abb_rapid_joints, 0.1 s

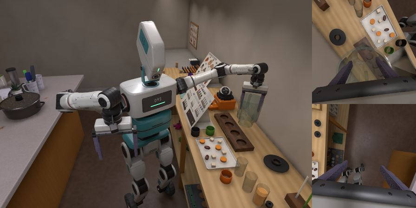R joints 146 52 -121 84 -60 109 -127, 430 -360 362, 0 0 -100, -42 -91 0, 128. L joints 135 71 -115 81 -79 110 138, 420 500 278, 0 0 -100, -79 -62 0, 90. Torso joints 388. Base. Camera 997 -513 932, -74 44 -51, 52 85 -2
T_ROB_R: MoveAbsJ [145.9,52.1,-121.2,84.2,-59.9,108.7,-127.4], vmax, fine, tool0;
T_ROB_R: g_MoveTo 128.0;
T_ROB_L: MoveAbsJ [135.0,70.5,-114.8,81.4,-78.5,110.1,137.9], vmax, fine, tool0;
T_ROB_L: g_MoveTo 90.4;
Set_torso [388.0];
Set_base [0.0,0.0,0.0];

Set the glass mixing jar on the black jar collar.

T_ROB_R: MoveAbsJ [145.9,52.3,-121.2,84.3,-59.9,108.7,-127.4], vmax, fine, tool0;
T_ROB_L: MoveAbsJ [135.2,70.3,-114.7,81.3,-78.5,110.5,138.1], vmax, fine, tool0;
T_ROB_L: g_MoveTo 105.0;
Set_base [0.0,0.0,1.4];
